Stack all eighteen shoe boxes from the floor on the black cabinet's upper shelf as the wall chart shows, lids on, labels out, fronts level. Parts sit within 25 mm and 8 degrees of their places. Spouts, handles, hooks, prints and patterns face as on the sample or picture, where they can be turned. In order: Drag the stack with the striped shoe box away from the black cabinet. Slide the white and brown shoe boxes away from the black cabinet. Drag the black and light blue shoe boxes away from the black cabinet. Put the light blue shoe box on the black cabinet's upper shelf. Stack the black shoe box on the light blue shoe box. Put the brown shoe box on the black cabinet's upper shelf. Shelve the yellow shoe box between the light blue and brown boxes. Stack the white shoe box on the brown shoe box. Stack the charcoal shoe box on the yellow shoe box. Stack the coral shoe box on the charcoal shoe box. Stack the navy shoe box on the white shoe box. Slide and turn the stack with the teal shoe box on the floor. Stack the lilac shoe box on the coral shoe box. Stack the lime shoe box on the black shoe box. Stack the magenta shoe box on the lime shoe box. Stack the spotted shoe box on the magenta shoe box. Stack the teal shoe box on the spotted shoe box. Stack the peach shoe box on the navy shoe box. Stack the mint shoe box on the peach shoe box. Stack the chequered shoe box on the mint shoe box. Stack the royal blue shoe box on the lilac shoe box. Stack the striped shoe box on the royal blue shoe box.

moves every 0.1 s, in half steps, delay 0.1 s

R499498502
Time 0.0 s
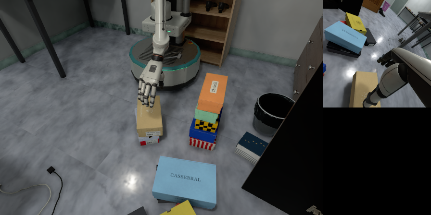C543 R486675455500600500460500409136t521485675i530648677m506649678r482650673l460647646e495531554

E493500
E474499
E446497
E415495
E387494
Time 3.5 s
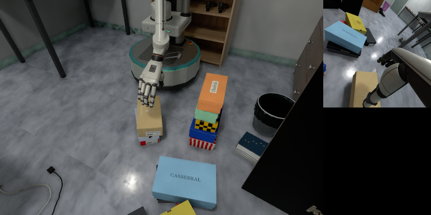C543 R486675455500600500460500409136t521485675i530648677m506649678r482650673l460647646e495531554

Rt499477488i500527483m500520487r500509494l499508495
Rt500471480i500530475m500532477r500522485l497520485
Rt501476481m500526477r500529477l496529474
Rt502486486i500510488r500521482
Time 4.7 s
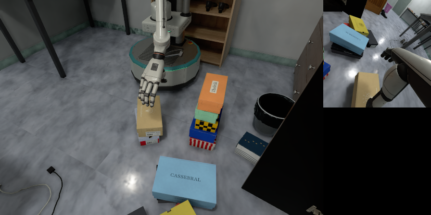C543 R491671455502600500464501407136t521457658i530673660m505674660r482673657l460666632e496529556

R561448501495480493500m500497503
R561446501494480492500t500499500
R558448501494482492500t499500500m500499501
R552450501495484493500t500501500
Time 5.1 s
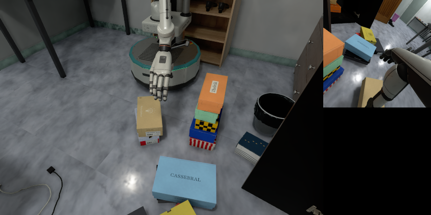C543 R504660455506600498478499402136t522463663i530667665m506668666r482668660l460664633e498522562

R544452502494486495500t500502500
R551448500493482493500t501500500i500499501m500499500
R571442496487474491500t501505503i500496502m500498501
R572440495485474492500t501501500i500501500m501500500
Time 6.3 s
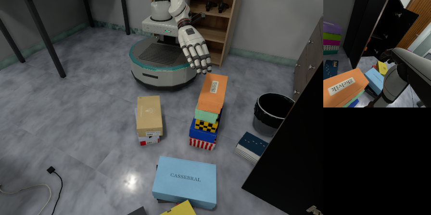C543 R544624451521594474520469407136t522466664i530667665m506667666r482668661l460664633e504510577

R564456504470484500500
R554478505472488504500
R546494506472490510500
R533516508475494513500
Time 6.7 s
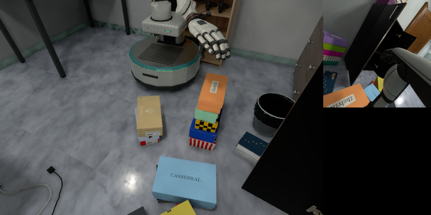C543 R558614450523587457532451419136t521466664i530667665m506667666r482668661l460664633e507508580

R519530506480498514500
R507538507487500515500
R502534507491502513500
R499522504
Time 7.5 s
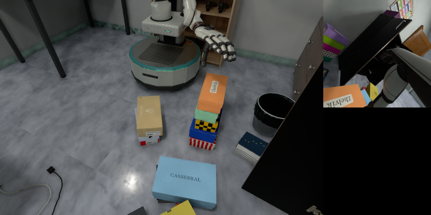C543 R562622451512580442541443429136t521466664i530667665m506667666r482668661l460664633e513513576

hold
R499496501
hold
R500496503
hold
R499496501
hold
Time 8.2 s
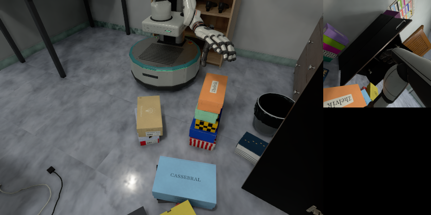C543 R562622451512580442541443429136t521466664i530667665m506667666r482668661l460664633e513512576

B500500501
B501497508
B504491520
B506485534
B508481546
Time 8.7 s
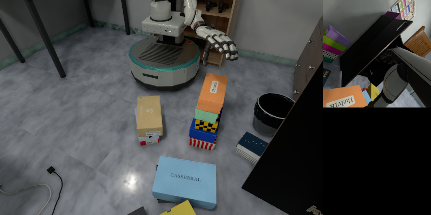C543 R566622453514580442543443431136t521466664i530667665m506667666r482668661l460664633e512512576

B510477556
B512474564
B514471570
B515470574
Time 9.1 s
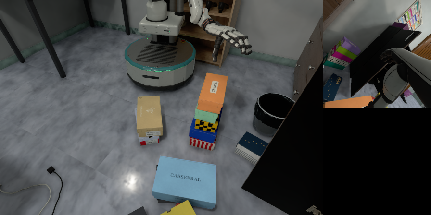C543 R585622466523580445554443438136t521466664i530667665m506667666r482668661l460664633e512512579

B514470574
B514471573
B513472570
B512475561
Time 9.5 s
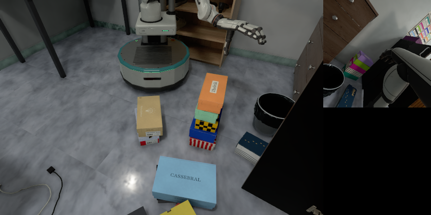C543 R607622488535580452567443452136t521466664i530667665m506667666r482668661l460664633e512512582

B510479553
B507483541
B504488529
B502493516
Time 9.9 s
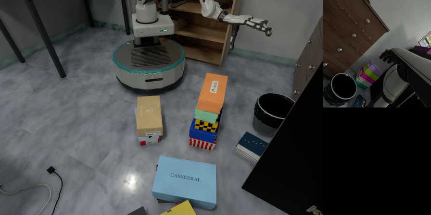C543 R620622506542580458573443463136t521466664i530667665m506667666r482668661l460664633e511512584

hold
hold
hold
hold
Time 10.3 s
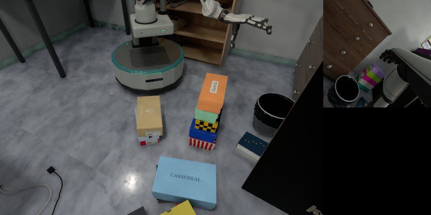C543 R622622510543580459574443466136t521466664i530667665m506667666r482668661l460664633e510512584

R498500500
R498510500e500514500
R498524500e500528500
R498538500e502540500
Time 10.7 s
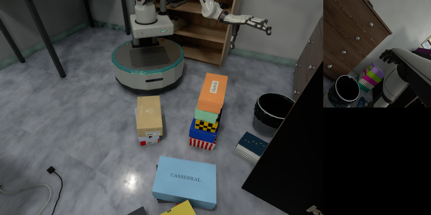C543 R622624510543580459574443466136t521466664i530667665m506667666r482668661l460664633e510513584

R500546500e505546497
R500550502e505548497
R499540502e502542500
R498538500e500540500
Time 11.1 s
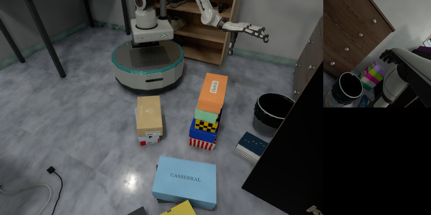C543 R622635510543581459574443466136t521466664i530667665m506667666r482668661l460664633e511523584

R498536500e500540500
R500538500e500540500
R500536500e500540500
R498536500e500540500
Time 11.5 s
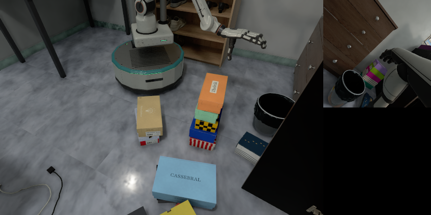C543 R622643510543580459574443466136t521466664i530667665m506667666r482668661l460664633e511532584

R498536500e500540502
R498536500e500540502
R500536502e500540502
R500530502e497538503
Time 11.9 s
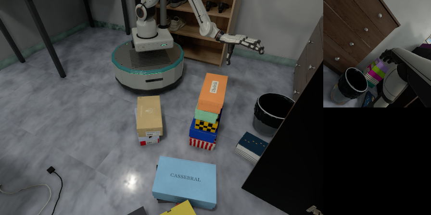C543 R622652510543580459574443466136t521466664i530667665m506667666r482668661l460664633e511540584

R498516500e495526505
hold
hold
hold
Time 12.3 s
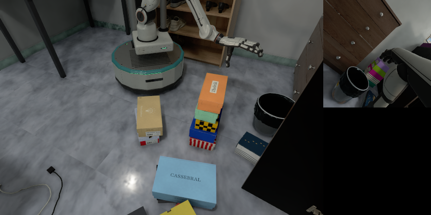C543 R622655510543580459574442466136t521466664i530667665m506667666r482668661l460664633e510546584

hold
hold
R498516500495502503500
R494538501491504506500
R490564502486504511500
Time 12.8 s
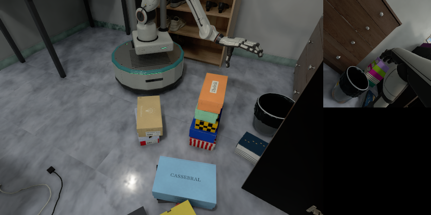C543 R622656510542580458575443466136t521466664i530667665m506667666r482668661l460664633e511546584

R484580500481506515500
R477596499480508519500
R473600498480508521500
R469602497479508525500
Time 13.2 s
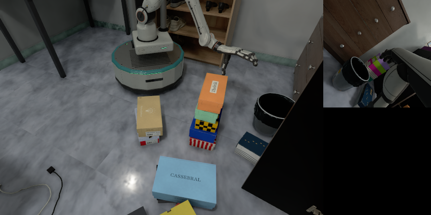C543 R618673509531578447579447469136t521466664i530667665m506667666r482668661l460664633e519554582

R466602496479510525500
R464600496481508525500
R460600497482508527500
R460596497480508527500
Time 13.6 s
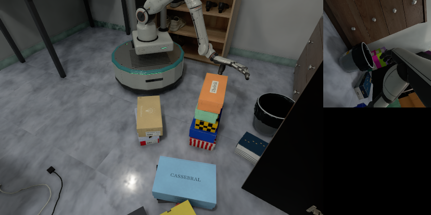C543 R609696508513574434586459471136t521466664i530667665m506667666r482668661l460664633e530567579

R458600496480508529500
R458596496480508529500
R454596499479508532500
R454594499479508532500
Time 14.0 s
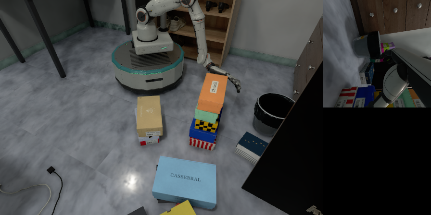C543 R599717506494565424592474470136t521466664i530667665m506667666r482668661l460664633e540584578

R456588498480508529500
R456582496482506527500
R457578494483506525500
R464570486486504520500
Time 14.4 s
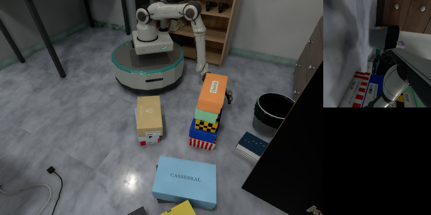C543 R588736505476549416594491467136t521466664i530667665m506667666r482668661l460664633e546604579

R470560478491502514500
R476550469496502507500
R484538467
R489528472
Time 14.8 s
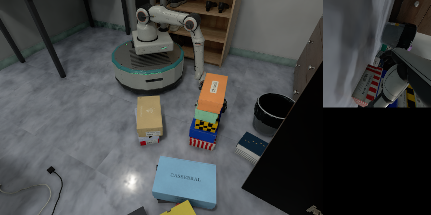C543 R581750500467539414594500465136t521466664i530667665m506667666r482668661l460664633e546620577

R495518481500498500500
R497506488
hold
hold
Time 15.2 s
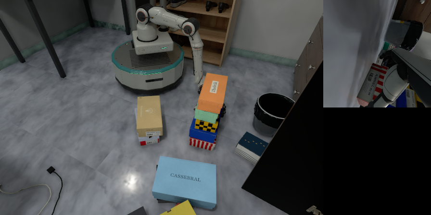C543 R579755495467538414594501465136t521466664i530667665m506667666r482668661l460664633e544625574

hold
R500498500
hold
R502498500
hold
R502498500
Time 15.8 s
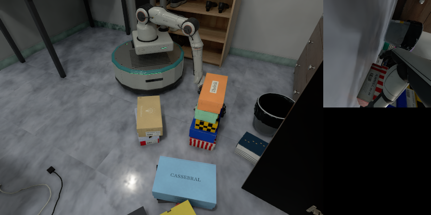C543 R579755495468539414594500465136t521466664i530667665m506667666r482668661l460664633e544625574

hold
hold
hold
R495502479500500498500
R490504459
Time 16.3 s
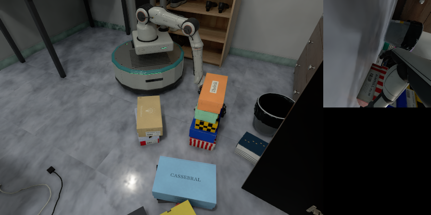C543 R579755495468539414594500465136t521466664i530667665m506667666r482668661l460664633e544625574

R487502456
R490498465
R489498470
R489498472
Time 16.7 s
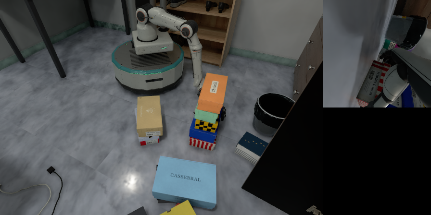C543 R577756487468539414594500465136t521466664i530667665m506667666r482668661l460664633e541627568

R490496474
R493496477
R493498479500502498500l500501500
R494498483i500497502m500496502r500498502l500499501
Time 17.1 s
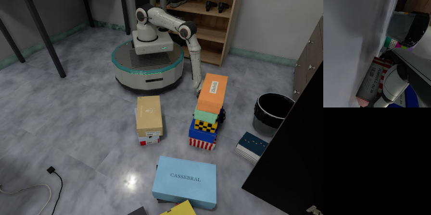C543 R575756481468539414594500465136t522466664i530667665m506667666r482668661l460664633e538628565

R495498489i500495504m500494504r500492506
R498496492i500495504r500495504
R499498494i500495504m500496504r500495504
Ri500494503m500495503r500496503
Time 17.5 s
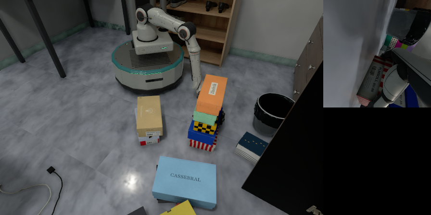C543 R574756479467539414593499464136t522466664i530662669m506662670r482662665l460664634e537628564

R499498496t500506503i500496501m500499500r500495503l500498501
Rr500496502
R497498495t500506503i500498501m500500499r500499500l499500500
R496498491i500498502r500498501l499503498
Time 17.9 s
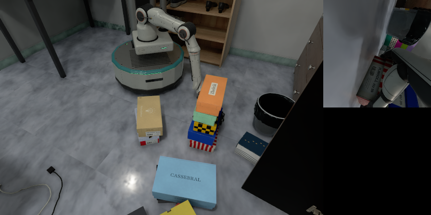C543 R574756478467539414593499464136t522470666i530658670m506660671r482658668l461661635e537628563

R495498489i500497502m500498501
R495498489t500502501i500495502m500498502
R495498489t500502501i500495502m500498502l500499501
R496498491r500498500
